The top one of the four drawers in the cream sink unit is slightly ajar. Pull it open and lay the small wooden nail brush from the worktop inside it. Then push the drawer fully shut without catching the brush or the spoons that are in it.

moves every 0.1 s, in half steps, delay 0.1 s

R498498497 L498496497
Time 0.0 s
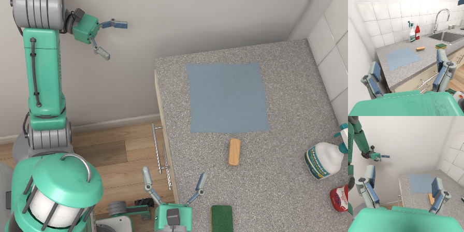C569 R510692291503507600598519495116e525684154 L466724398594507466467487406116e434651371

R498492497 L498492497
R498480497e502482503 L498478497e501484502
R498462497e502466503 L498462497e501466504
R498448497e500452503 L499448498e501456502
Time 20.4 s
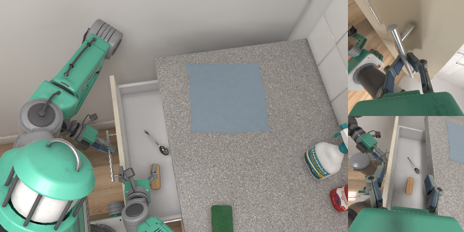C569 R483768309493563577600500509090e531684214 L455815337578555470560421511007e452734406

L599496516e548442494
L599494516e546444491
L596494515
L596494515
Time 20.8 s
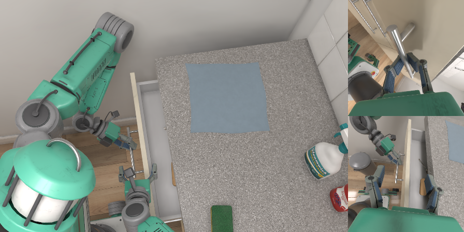C569 R483768309493563577600500509090e531684214 L475815341578555470560421511006e462723404

L595494517
L594492515e535458484
L584492515e534464482
L571492512
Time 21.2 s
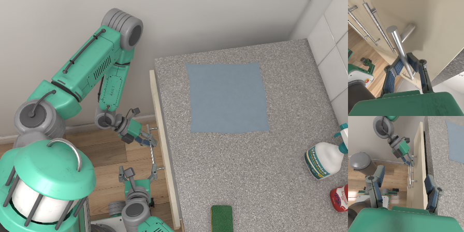C569 R483768309493563577600500509090e531684214 L494815344578555470560421511005e469714402

L553492508
L538492507
L528490504
L525490504
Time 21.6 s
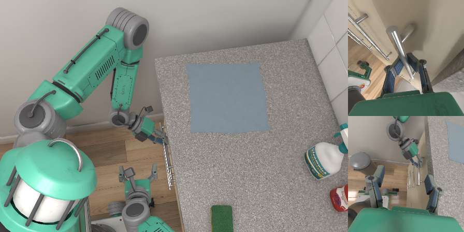C569 R483768309493563577600500509090e531684215 L505815346578555470560421511004e473710399

L514490502
hold
hold
L499490498499500498538
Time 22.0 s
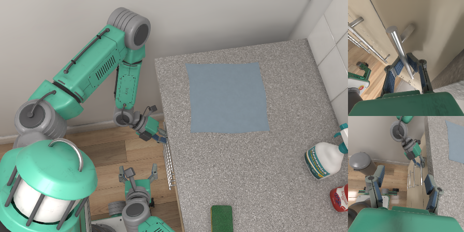C569 R483768309493563577600500509090e531684215 L508815347578555470560421511004e474709399

hold
hold
hold
hold
hold
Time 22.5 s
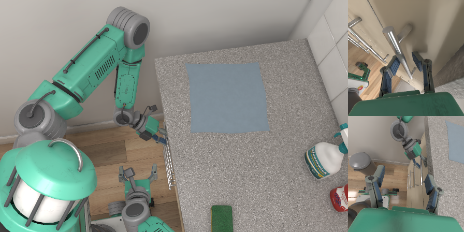C569 R483768309493563577600500509090e531684215 L508814347578555470560421511041e474708399

L496494501
L479484506
L458472511500500500520
L434464515e461470524
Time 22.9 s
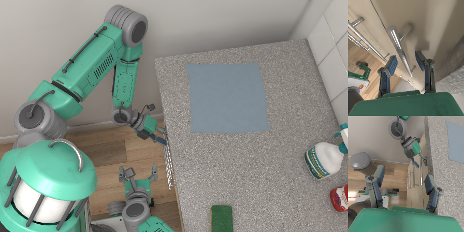C569 R483768309493563577600500509090e531684215 L505812348578555470560421512044e472707400

L415460513500500500540
L408466507500500500540
L413472500500500500540
L432480499500500500532
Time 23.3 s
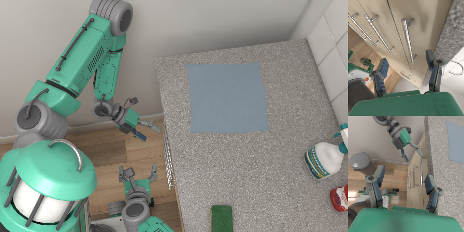C569 R483768309493563577600500509090e531684215 L488805351578555470560421512090e462702405

L453486498e483500508
L478492497
hold
hold
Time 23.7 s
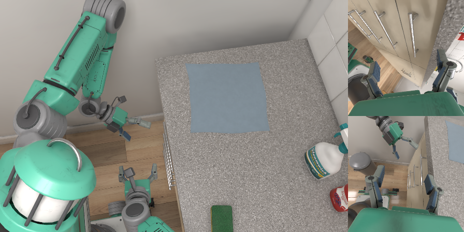C569 R483768309493563577600500509090e531684214 L480803351578555470560421512116e457702407

L499498498
hold
hold
hold
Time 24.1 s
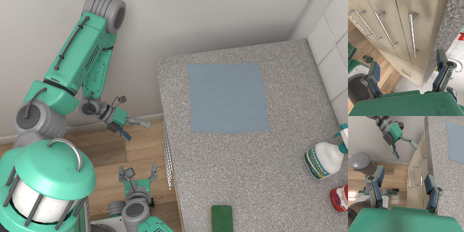C569 R483768309493563577600500509090e531684214 L480803351578555470560421512116e457702407

hold
hold
hold
hold
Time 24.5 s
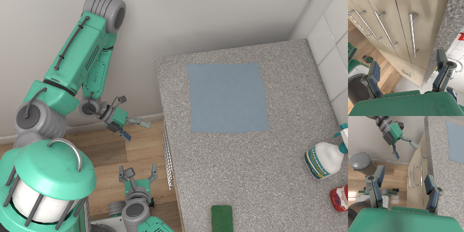C569 R483768309493563577600500509090e531684214 L480803351578555470560421512116e457702407

done
